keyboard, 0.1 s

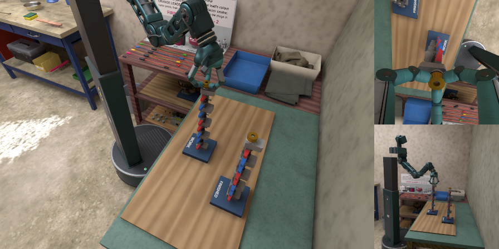R 75 453 613, 1 100 0, -74 0 68, 22, tips 0 -20 135, 17 10 136, -16 9 135. Base. Camera 842, 1 73 68, 100 -2 0

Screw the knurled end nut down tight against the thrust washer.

> q1 x15 thumb 0 -4 2 index 6 3 4 middle -5 3 3
